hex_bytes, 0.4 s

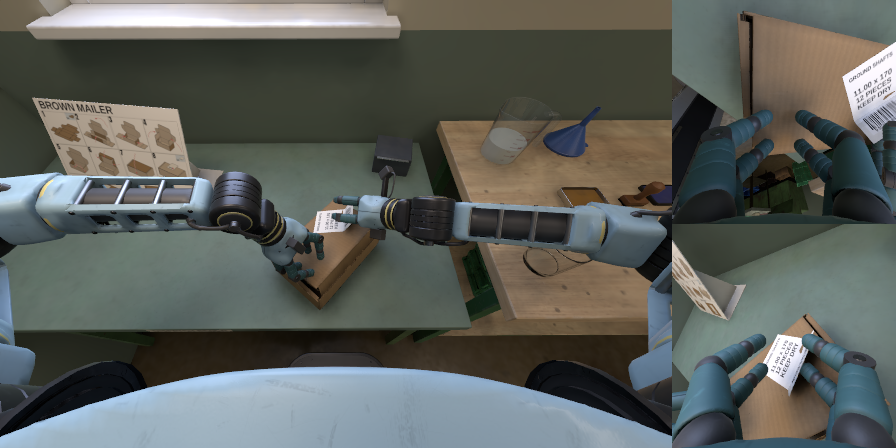R 25 459 336, -59 61 53, 80 52 30, 36, tips 19 -26 131, 19 26 131, -19 26 131, -19 -26 131. L -60 478 214, 36 93 2, 50 -21 84, 22, tips 18 19 131, 19 -19 131, -19 -19 131, -19 20 131. Base. Head 0 57. Camera 608, 0 84 54, 100 0 0

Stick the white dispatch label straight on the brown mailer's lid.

82382580C65974FA95AC5800800800800800800800800800800800800800800800800800800CB3800800800800800800800800800800800800800800800800800
